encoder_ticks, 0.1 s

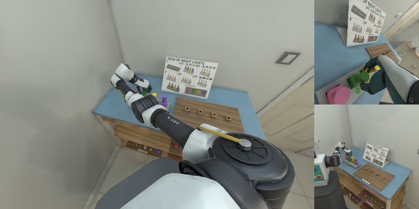R joints 62 -7 28 -38 -103 109, 606 -268 149, 0 0 -100, -29 -96 0, 38, tips 15 21 124, 24 74 126, 6 73 125, -10 41 57, -22 41 52. Torso joints 440. Base. Head -32 49. Camera 61 -43 680, 56 -34 -76, -52 -85 0
2748,1973,2370,1615,872,3285,38,15,21,124,24,74,126,6,73,125,-10,41,57,-22,41,52,440,0,0,2048,1689,2605

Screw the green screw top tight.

2655,1968,2548,1574,902,3095,40,15,20,124,24,75,126,6,74,125,-10,40,62,-21,40,58,440,0,0,2048,1689,2605
